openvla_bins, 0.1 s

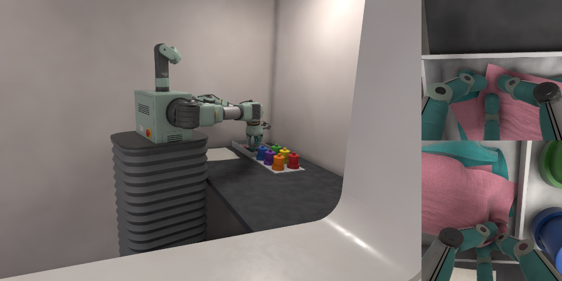R 276 47 1753, 11 94 33, -20 35 -92, 5, tips 0 -1 144, -13 8 141, -15 -3 139. L 295 21 1941, 24 85 47, 71 17 -68, 16, tips 0 16 147, 13 -8 146, -14 -8 147. Base. Camera 1396, 1 -97 -24

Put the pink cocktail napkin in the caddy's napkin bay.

128 128 128 128 128 128 26 128 128 128 128 128 128 128 128 128 128 127 128 128 128 128 36 128 128 128 128 128 128 128 128 128 128 128 128
